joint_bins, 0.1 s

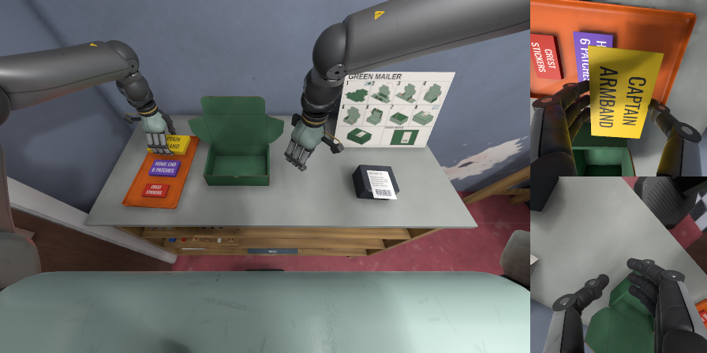R joints 128 22 -128 114 -57 23 42, 482 -115 1020, 0 0 -100, -71 71 -1, 26, tips 0 -23 145, 23 21 146, 0 21 146, -23 21 147. L joints 101 40 -119 68 -73 16 -65, 629 374 930, 1 0 -100, 100 -6 1, 80, tips 0 51 145, 23 -46 147, 0 -47 147, -23 -47 147. Torso joints 753. Base. Head 0 57. Camera 126 1 1466, 54 0 -84, 0 -100 0

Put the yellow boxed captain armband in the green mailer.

128 128 128 128 128 128 128 53 128 128 128 128 128 128 128 128 128 128 128 128 130 136 132 152 126 121 142 132 128 128 128 128 128 128 128 128 128 128 128 128 128 128 128 128 128 128
